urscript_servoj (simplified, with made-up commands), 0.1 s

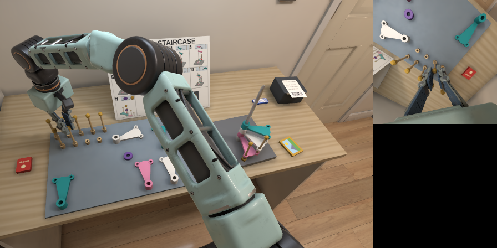R joints -1 67 39 58 -39 67 -2, 650 210 118, 0 0 -100, -63 78 0, 12. Torso joints 366. Base. Camera 62 152 770, 52 -37 -77, -47 -88 10
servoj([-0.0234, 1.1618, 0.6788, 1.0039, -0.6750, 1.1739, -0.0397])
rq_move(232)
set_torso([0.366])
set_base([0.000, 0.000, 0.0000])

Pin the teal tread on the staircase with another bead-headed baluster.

servoj([-0.0219, 1.1499, 0.6811, 1.0060, -0.6702, 1.1827, -0.0409])
rq_move(239)
